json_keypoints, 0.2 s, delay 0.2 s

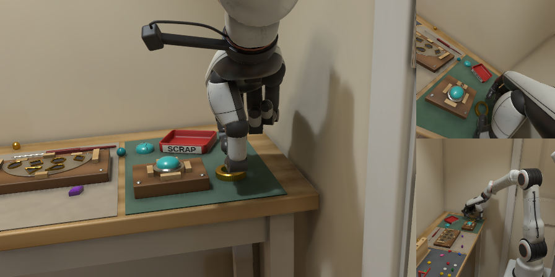R 521 -341 21, 0 0 -100, 100 -1 0, 28, tips 24 32 155, 23 100 157, 9 62 105, -14 57 94, -30 55 84. Camera -144 -270 289, 94 -5 -33, -8 -100 -6
{"arm": {"points": [520.5, -340.5, 140.7, 496.9, -340.6, 20.7, 544.8, -341.0, 20.8], "thumb": [23.6, 31.9, 154.9], "index": [23.2, 100.4, 156.8], "middle": [8.6, 61.9, 105.4], "ring": [-13.8, 57.4, 93.8], "little": [-30.2, 55.4, 84.3]}}

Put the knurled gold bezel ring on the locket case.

{"arm": {"points": [520.3, -341.1, 122.2, 496.7, -341.3, 2.1, 544.9, -341.7, 2.3], "thumb": [23.1, 31.6, 155.4], "index": [22.9, 100.4, 156.7], "middle": [9.1, 61.9, 105.5], "ring": [-13.9, 57.6, 93.8], "little": [-29.5, 55.2, 84.5]}}
